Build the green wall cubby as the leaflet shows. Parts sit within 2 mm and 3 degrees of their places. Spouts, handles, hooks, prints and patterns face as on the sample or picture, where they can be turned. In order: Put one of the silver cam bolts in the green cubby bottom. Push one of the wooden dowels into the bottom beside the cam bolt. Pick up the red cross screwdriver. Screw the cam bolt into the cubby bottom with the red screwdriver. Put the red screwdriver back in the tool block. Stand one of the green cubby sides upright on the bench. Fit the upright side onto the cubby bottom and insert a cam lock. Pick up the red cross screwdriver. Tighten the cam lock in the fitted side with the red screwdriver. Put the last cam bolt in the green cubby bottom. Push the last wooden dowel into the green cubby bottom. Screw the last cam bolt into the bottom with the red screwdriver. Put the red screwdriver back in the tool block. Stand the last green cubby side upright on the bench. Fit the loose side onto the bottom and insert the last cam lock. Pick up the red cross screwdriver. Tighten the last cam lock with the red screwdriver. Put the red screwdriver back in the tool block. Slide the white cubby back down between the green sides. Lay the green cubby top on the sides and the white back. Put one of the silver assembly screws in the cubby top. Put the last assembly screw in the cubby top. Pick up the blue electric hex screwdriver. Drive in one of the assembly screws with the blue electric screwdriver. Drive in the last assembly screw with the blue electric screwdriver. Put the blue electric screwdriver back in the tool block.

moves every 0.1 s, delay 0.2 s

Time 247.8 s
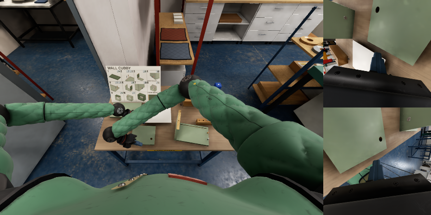C555 R466704319568573496573431496000e536606354 L468704361568573496427568504000e336598310 E500554

R501514501501500501500 L501515499e508510503
R501508502 L501508496e505505503
R502502504 L502500494e502504500
R501499505500500500500 L501499493
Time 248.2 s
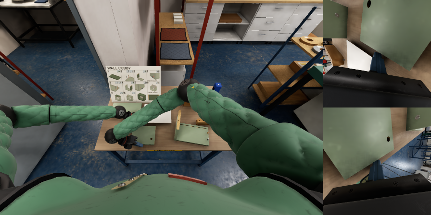C555 R466711319568573496573432496000e535610351 L468711361568573496427568504000e338602310 E500554

R501498505 L501499493
L501499492
R502499505
hold
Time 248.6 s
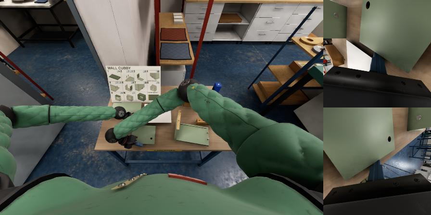C555 R465711320568573495573432496000e535611351 L467711360568573498427568504000e338602310 E500554

hold
R502495505502499501500 L502496492498501502500
R502491505502499503500e502491505 L502492492498501504500
R502485505502500506500e509486509 L502486492499501506500
R502481505502500510500 L502482491499502510500
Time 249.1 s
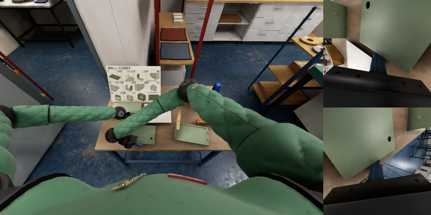C555 R466711320567574496574433496000e536609352 L468710360567574498426567504000e338600311 E500554

R502481505502499513500 L502483491498502514500
R502484505502499515500 L502486492498501516500
R502488505502500517500 L502489492499501517500e512488521
R501488506502500518500 L501489492499501518500e515488523
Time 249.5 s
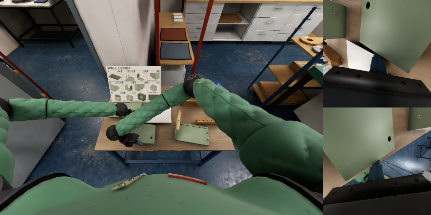C555 R466705320557582496582443496000e543605355 L468704360557582498418557505000e338594316 E500554

R501489505502500518500 L501491492499501519500
R500490505503500518500 L501492492498501519500
R501491505503500518500 L502491492498501519500
R501491505502500519500e539496500 L501492492499501519500
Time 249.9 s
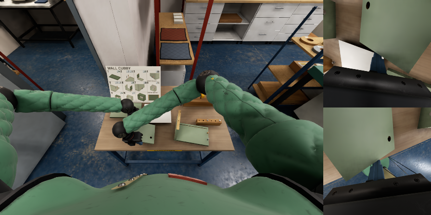C555 R465700320531595497595469495000e562603357 L467700360531595500405531505000e345589326 E500554

R501491505502500519500 L501492492499500519500
R501490506503500519500 L501492492499500519500
R501490506503500519500 L501491492498501519500
R501491505503500518500 L501492492498500519500
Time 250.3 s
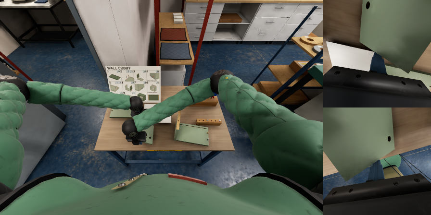C555 R465697320504600498600496494000e579603355 L467697360504600501400504505000e356586337 E500554

R501490506503500518500e541503489 L501491493499500519500
R501490505502500519500e542504487 L500492492499500519500
R501491506502501519500e542506484 L500492493499500519500e538496525
R501491506503501519500e541508481 L501492493498500519500
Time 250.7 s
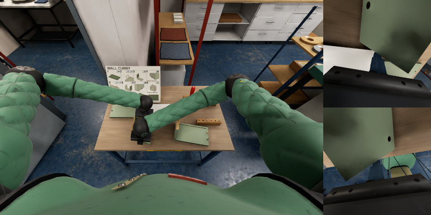C555 R464694320477597500597523495000e595606350 L467694360477597503403477505000e369584347 E500554

R501490506503501519500e540509479 L501491493498500519500
R501490505502501519500e538510478 L501491493499499519500
R501492505502501518500 L501492493499500519500
R501492506503501517500 L501493493499500518500
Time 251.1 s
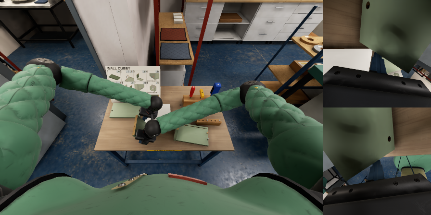C555 R464691320451587501587549495000e611611340 L466691360452588504412452505000e384582355 E500554

R501494506503501515500 L500495493499499516500
R501497506502501513500 L500497493499499513500
R500501506502501510500 L499501493499499509500
R500504506502501506500 L499505493499499507500
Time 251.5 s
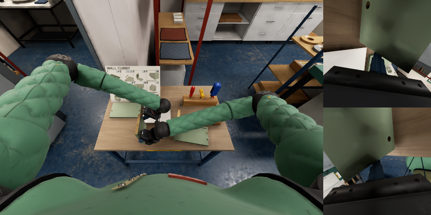C555 R464689320434575502575566496000e620615333 L466688360434575505425434504000e394583359 E500554

R499506506502501503500 L499507493
R499507506e500501499 L500509493
R500506506e499499501 L499507493
R500503506e499498502 L499504493
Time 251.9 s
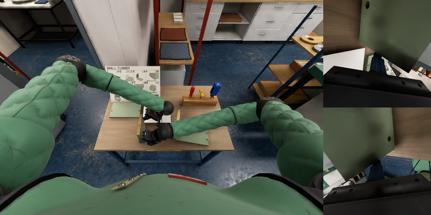C555 R464691320427568502568573497000e624619327 L466691360427568505432427503000e400586361 E500554

Re499498502
hold
hold
R500499505 L499500494
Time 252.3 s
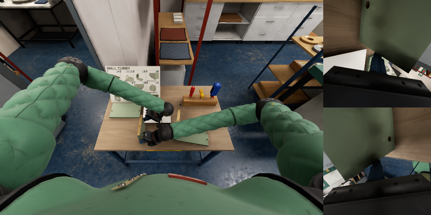C555 R464693320427568502568573497000e624620327 L466693360427568505432427503000e401586361 E500554

R500499503 L499500496
R499499499 L499500500
R499497495 L499498503
R499488491 L499489507
R500477490500501500500e503492504 L499478509
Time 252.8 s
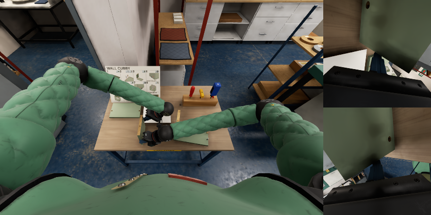C555 R464693319427568504568573497000e624621326 L466693361427568504432427504000e401586361 E500554

R502464493499502499500e504483510 L497467508500500497500
R505457500497503498500e506474514 L493459506500500493500
R512460512495505495500e509465517 L484457503499500485500
R519467523492508493510e512459518 L476459500499500478500
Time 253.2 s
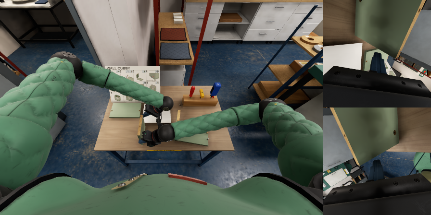C555 R465679317428569504569572493000e626616327 L465680364430572504429430504000e394577361 E500554

R524477531491510492508e514458515 L471460498499500475500
R527488536490511492500e515460511 L472461498499500475500e428466463
R531494539490512491500e515462508 L474461499499500476500e435462459
R537498544489514490505e515464505 L475459499499499475500e434467451
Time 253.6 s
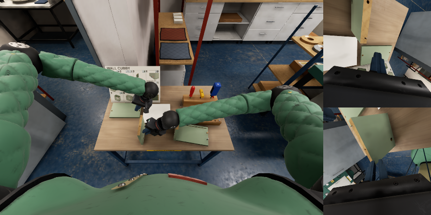C555 R474669328435576504574564477010e631604332 L456665365455589503411455505000e370567352 E500554

R538500546489514490510e513469503 L478461499499499477500
R540501548490515489500e511472503 L481467499499500481500
R540500549491516488507e509475503 L486476499499500486500
R542500550491517488500e505478503 L492486500499500492500
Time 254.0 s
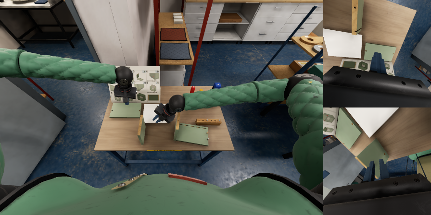C555 R493669350450586503574545449016e640587333 L445647365492600501401491506000e336552327 E500554

R541501549492517489504e505482502 L498493500500500496500
R542501550493518489500e502485503
R542500549494518488505e499486505
R541499549494518488500e495489507
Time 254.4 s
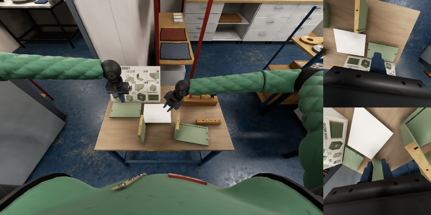C555 R511670372466594502563525426025e644578333 L442643365500600500400500505000e330551320 E500554

R539502547495518489504e493491508
R536507543497517489500e489495510
R532516538498516489500e487502510
R527529530498515491500e482512511
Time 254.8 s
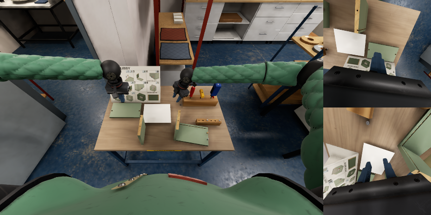C555 R528672392482598501544509411034e642573335 L442643365500600500400500505000e330551319 E500554

R521539523498513492500e478518512
R515548516499511493500e476524511
R510549511500509494500e475526510
R508542507501507495500e478524508
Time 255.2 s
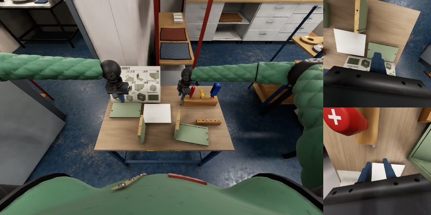C555 R537685403493600500527502404034e638576338 L442643365500600500400500505000e330551319 E500554

R505529504501505497500e482519506
R503516501501503498500
R502507500
R501502499
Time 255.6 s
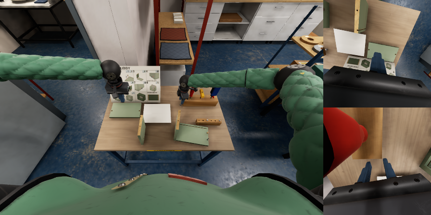C555 R540702406500600500518500402034e631585340 L442643365500600500400500505000e330551319 E500554

R501500499500500500500
hold
hold
hold
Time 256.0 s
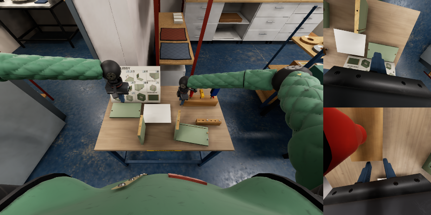C555 R540703406500600500517500402034e630586341 L442643365500600500400500505000e330551319 E500554

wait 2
R501500499
R501503499
R501508499500501500500
R500513499500502500500
R500515499
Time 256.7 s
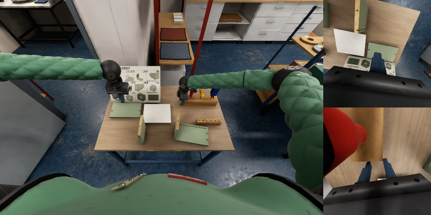C555 R540704406500600500517500401034e630587341 L442643365500600500400500505000e330551319 E500554

R500514499500501500500
R501509499
R501504498
hold
